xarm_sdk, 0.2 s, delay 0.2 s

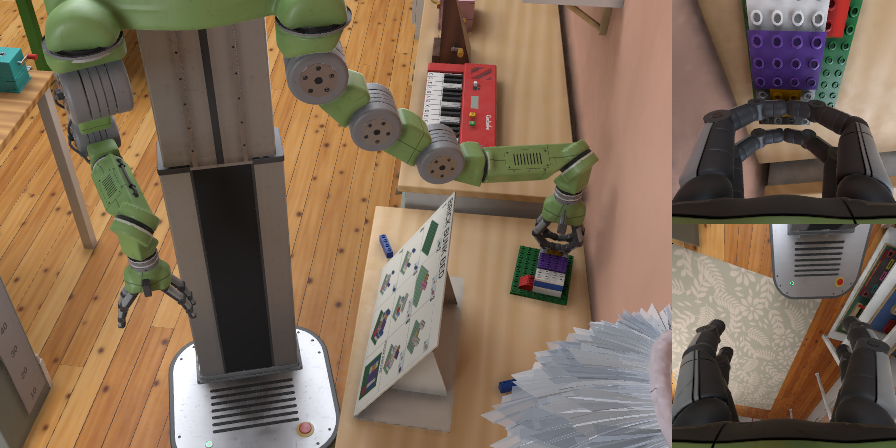R 158 -167 809, 1 0 -100, 0 100 0, 126, tips 18 -74 147, 18 74 147, -18 74 147, -18 -74 147. L 97 751 777, 0 0 -100, -47 -88 0, 0, tips 19 8 129, 18 -4 129, -18 -6 131, -18 6 132. Base. Camera 1345 41 2109, -72 11 -68, 17 99 -2
right.set_servo_cartesian([158.2, -166.9, 809.2, -179.8, 0.3, 179.8])
right.set_gripper_position(850)
right.move_thumb(18.4, -73.9, 146.7)
right.move_index(18.4, 73.7, 146.7)
right.move_middle(-18.4, 73.7, 146.7)
right.move_ring(-18.4, -73.7, 146.7)
left.set_servo_cartesian([96.8, 750.6, 777.0, -179.9, -0.2, -27.8])
left.set_gripper_position(0)
left.move_thumb(18.7, 7.6, 129.1)
left.move_index(18.4, -4.0, 128.9)
left.move_middle(-18.4, -6.0, 131.3)
left.move_ring(-18.4, 5.8, 131.6)
base.move(0.0, 0.0, 0.0)

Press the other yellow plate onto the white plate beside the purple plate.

right.set_servo_cartesian([158.3, -166.5, 809.3, -179.7, 0.4, 179.8])
right.move_thumb(18.4, -73.8, 146.7)
right.move_index(18.4, 73.6, 146.7)
right.move_ring(-18.4, -73.6, 146.7)
left.set_servo_cartesian([95.9, 748.7, 763.7, -180.3, -0.1, -27.8])
left.move_thumb(18.7, -1.9, 124.1)
left.move_index(18.4, 10.6, 120.4)
left.move_middle(-18.4, 12.2, 119.2)
left.move_ring(-18.4, -12.4, 118.5)
base.move(0.1, -0.2, 0.0)
